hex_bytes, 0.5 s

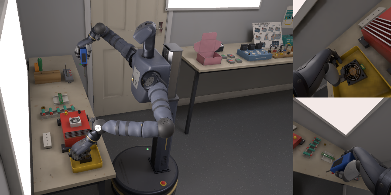R -366 718 1693, -5 100 1, -98 -4 -20, 35, tips 16 17 124, 21 67 126, 4 67 126, -12 54 120, -28 60 109. L -267 1007 1054, 0 100 0, 93 0 36, 9, tips 17 -30 106, 18 -64 108, 7 -44 74, -10 -41 66, -21 -39 60. Camera 1041, 4 51 86, 100 -7 0

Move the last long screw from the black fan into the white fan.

800800800800800800CAA8008008008008008008008008008008008008008008008037FB8147FC809812FD28017BF80080084C7F4800800800800800800800800800
